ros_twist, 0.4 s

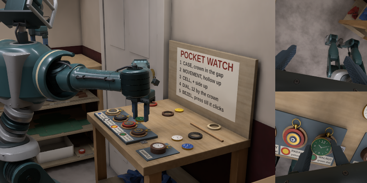R 336 -327 75, 0 1 -100, 18 -98 -1, 43. L 264 322 289, 0 0 -100, 0 -100 0, 110. Base. Camera -551 -1231 564, 67 69 -29, 72 -70 -1

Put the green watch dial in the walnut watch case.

right_twist: {linear: {x: -0.008, y: -0.010, z: -0.005}, angular: {x: -0.01, y: 0.00, z: 0.08}}
right_gripper: {position: 0.032}
left_twist: {linear: {x: 0.000, y: 0.000, z: 0.000}, angular: {x: 0.00, y: 0.00, z: 0.00}}
left_gripper: {position: 0.110}
cmd_vel: {linear: {x: 0.000, y: 0.000}, angular: {z: 0.000}}
